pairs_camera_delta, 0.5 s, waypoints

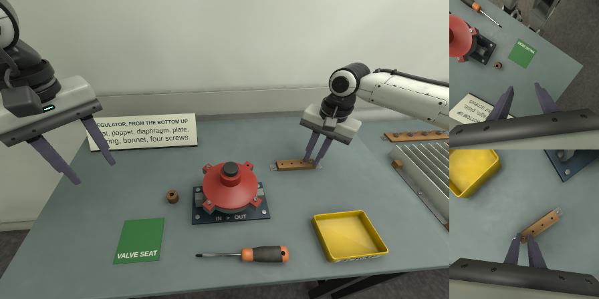R 269 31 610, 0 70 72, -76 -46 45, 19. L -267 36 399, 0 70 72, -71 50 -49, 57. Base. Head 0 46. Camera 489, 0 -70 -72

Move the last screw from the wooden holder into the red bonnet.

R: position x=+0 y=+1 z=+1 rotation rx=+0.4 ry=+0.0 rz=+0.0 grip=-19 | L: position x=+0 y=+0 z=+0 | base forward=+0 left=+0 turn_left=+0.0 | head pan=-0.1 tilt=+0.0
